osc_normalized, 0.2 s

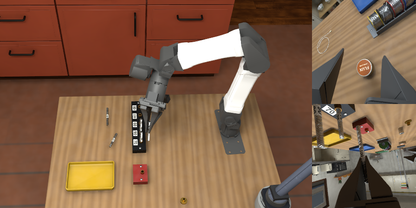R 359 -241 121, 32 74 -60, -92 39 -1, 7. L 286 300 111, 82 -11 -57, -49 -64 -59, 75. Camera 461 502 1129, -10 -64 -76, -99 11 4

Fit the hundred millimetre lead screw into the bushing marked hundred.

[-0.026, -0.302, 0.025, -0.001, 0.004, -0.106, 0.95, 0.000, 0.000, 0.000, 0.000, 0.000, 0.000, -1.00]
